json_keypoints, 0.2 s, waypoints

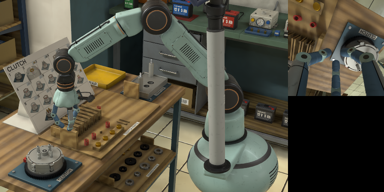R 468 287 143, 0 1 -100, 12 99 1, 23, tips 0 -20 146, 17 10 147, -17 9 146. Base. Camera -476 1502 1049, 41 -79 -46, -88 -47 3
{"arm": {"points": [468.0, 286.0, 263.3, 465.3, 265.6, 143.1, 470.2, 308.3, 143.4], "thumb": [0.0, -19.6, 146.4], "index": [16.9, 9.8, 146.7], "middle": [-16.8, 9.5, 146.1]}, "base": [0.0, 0.0, 0.000]}

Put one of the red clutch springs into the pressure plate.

{"arm": {"points": [459.0, 239.8, 250.9, 454.3, 218.5, 130.9, 462.0, 260.6, 130.8], "index": [16.5, 9.8, 146.6], "middle": [-17.0, 9.4, 146.0]}, "base": [-0.1, 0.0, 0.000]}
